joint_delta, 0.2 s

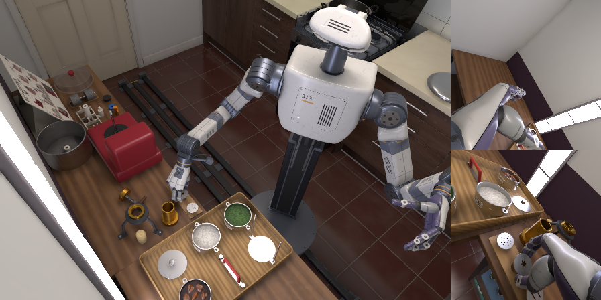R joints -21 23 23 115 35 -64 -9, 392 -415 48, 0 0 -100, 100 -2 0, 42, tips 15 17 124, 24 74 125, 6 74 125, -10 40 60, -21 40 54. L joints 11 27 38 134 71 -84 81, 464 306 461, 45 -88 -13, -86 -47 21, 96, tips 15 12 123, 21 -106 124, 4 -106 125, -13 -107 122, -28 -104 102. Torso joints 845. Base. Camera 1044 -8 1270, -60 -21 -77, -37 93 4

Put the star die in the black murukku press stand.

R529503515545463428573485t501504500i500497500m500499500r500501499l500501499 L500500500499500500500500 B500500500
